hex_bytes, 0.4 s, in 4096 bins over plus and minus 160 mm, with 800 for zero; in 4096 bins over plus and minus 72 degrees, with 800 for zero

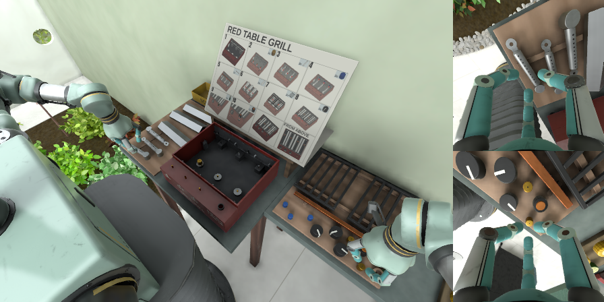R 305 621 146, 0 100 0, 87 0 -50, 22, tips 0 -19 147, 17 9 147, -17 9 147. L -401 622 573, 7 99 10, 58 -12 81, 38, tips 0 27 147, 23 -13 146, -23 -13 146. Base. Camera 676, -5 77 64, 100 7 0

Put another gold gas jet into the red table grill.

7F781488E800800800D71800800800800800800800800800800800800800800800BC2800800800800800800800800800800800800
